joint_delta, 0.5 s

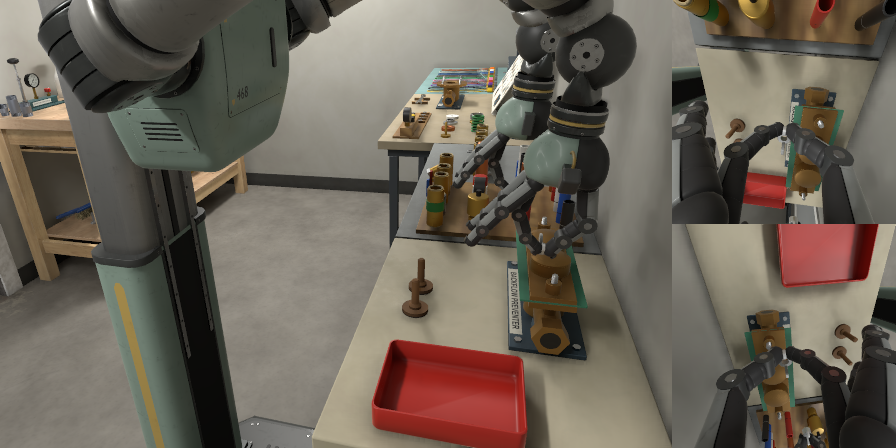R joints 117 16 -124 88 -66 32 -21, 561 -104 164, -10 1 -100, -100 0 10, 0, tips 0 -9 145, 23 90 139, 0 8 146, -23 90 140. L joints 118 20 -123 97 -66 28 -16, 527 115 159, -9 0 -100, 100 -1 -9, 0, tips 0 10 145, 23 -88 140, 0 -7 147, -23 -88 140. Torso joints 763. Base. Camera 483 -725 468, -28 86 -42, 96 28 -5

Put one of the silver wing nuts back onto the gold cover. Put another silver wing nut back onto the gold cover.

R493475490446498517475501t500505498i500497502m500493497r500503497 L485446472357488553417501t500495498i500500499m500507497r500502501 B500500500
